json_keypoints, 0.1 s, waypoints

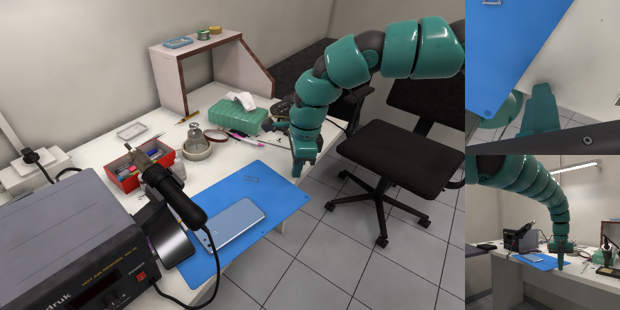R 541 255 13, 0 0 -100, 99 -14 0, 0. Camera 75 454 472, 77 -6 -64, -9 -100 -2
{"arm": {"points": [540.8, 255.1, 132.7, 531.4, 256.5, 12.6, 551.2, 253.7, 12.7]}}

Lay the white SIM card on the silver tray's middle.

{"arm": {"points": [539.1, 253.4, 132.1, 529.7, 254.8, 12.0, 549.5, 251.8, 12.1]}}
